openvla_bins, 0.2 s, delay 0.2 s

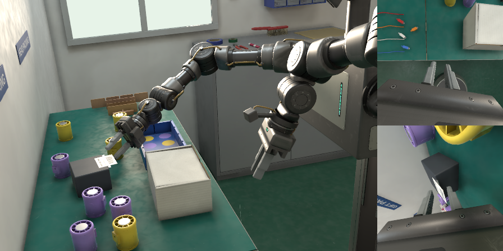R -255 88 1420, -56 66 -49, 45 75 49, 34. L 167 109 1020, -36 86 36, -2 -39 92, 22. Base. Camera 697, -7 -92 -39

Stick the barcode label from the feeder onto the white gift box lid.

128 128 128 128 128 128 79 128 128 128 128 128 128 51 128 128 128
